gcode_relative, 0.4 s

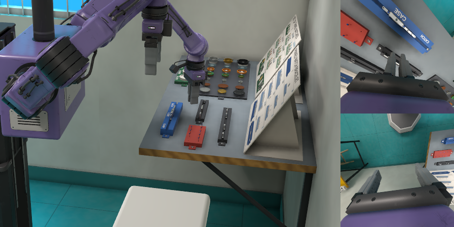R 387 -173 391, 0 0 -100, 0 100 0, 94. L 481 382 71, 0 0 -100, -39 92 0, 14. Base. Camera 530 -1562 868, -6 91 -40, 100 8 3

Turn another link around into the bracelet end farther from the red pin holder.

T2 G91 G1 X51.8 Y-9.7 Z0.0 A-0.3 B-0.1 C-43.8 S14.3
